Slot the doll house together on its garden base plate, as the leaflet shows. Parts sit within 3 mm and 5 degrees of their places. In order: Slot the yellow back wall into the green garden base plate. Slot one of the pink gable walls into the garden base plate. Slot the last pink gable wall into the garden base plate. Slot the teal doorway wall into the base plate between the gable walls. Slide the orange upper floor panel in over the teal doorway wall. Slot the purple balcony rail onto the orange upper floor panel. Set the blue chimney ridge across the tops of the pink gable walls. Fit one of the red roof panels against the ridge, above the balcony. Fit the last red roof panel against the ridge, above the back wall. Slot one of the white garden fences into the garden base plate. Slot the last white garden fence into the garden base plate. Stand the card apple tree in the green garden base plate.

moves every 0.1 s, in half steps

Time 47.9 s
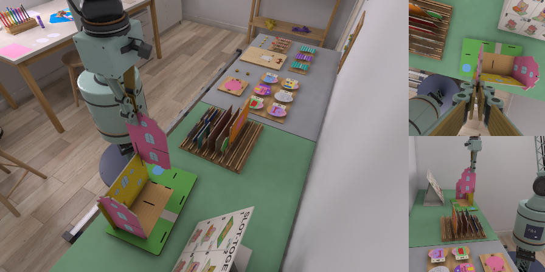C548 R451613365500600500463500407003e411463454

R500556500
R500540500
R498526502
R498520502
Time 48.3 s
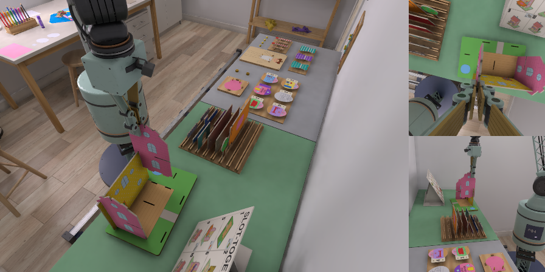C548 R451623365500600500463500407003e413464449

R500518500
R502516500
R502512500
R500504500
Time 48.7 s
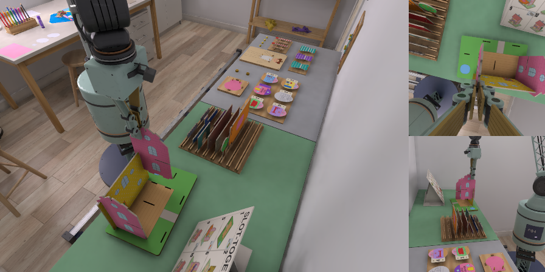C548 R451626365500600500464500407003e414465447

hold
hold
R500516500
R500534500
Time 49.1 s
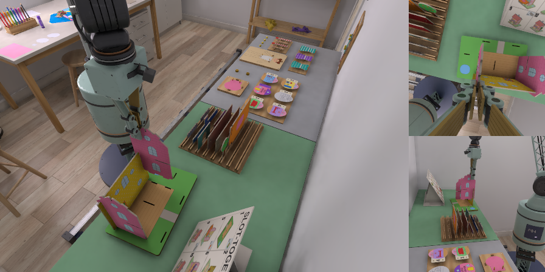C548 R451627365500600500463500407003e414465446

R500552500
R500556500
R502550500500502500500
R504542497
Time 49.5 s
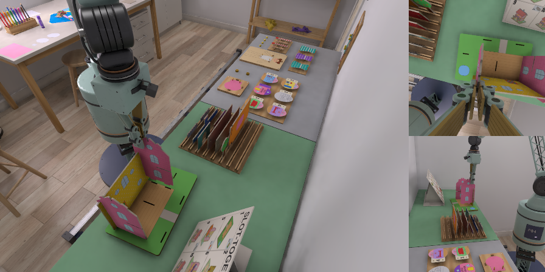C548 R451638365500600500463500407003e417468439

R504528497500502502500
R506520497500502502500
R504512499
R500510500
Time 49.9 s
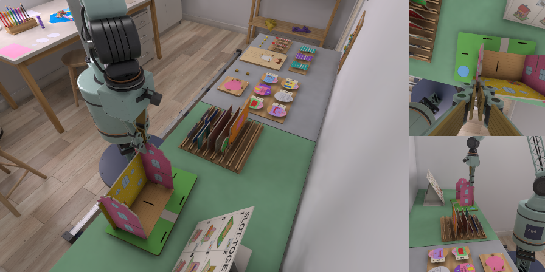C548 R452642364498600501462500408003e420470436

hold
R500504500500496500500
R502504500500494500500
R502504500498494500500
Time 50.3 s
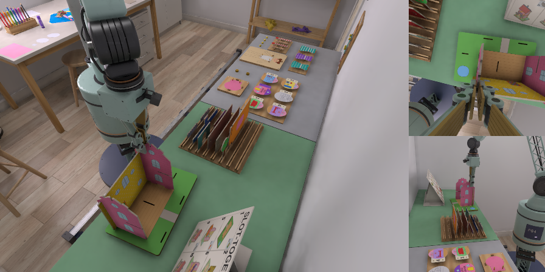C548 R452643365499600500463500407003e420470436

R502504502498494500500
R502504502498494500500
R500504500500498500500
R499504496504504497500
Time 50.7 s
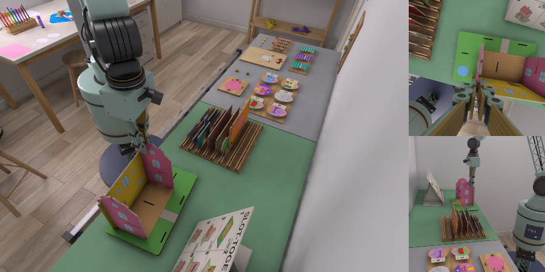C548 R452643365498600499465498406003e420470436

R497504494505508495500
R497504494505508495500
R498504498
R498504500498502498500
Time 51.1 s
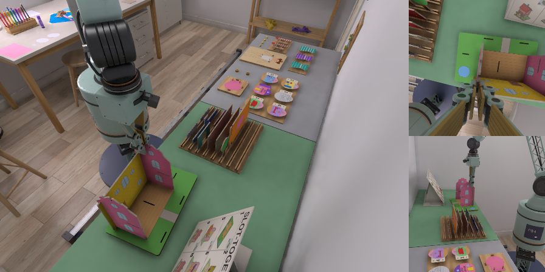C548 R451643364500600503462502408003e419471434

R498506502496500499500
R499506504496498499500
R498508502
R500510502498498500500
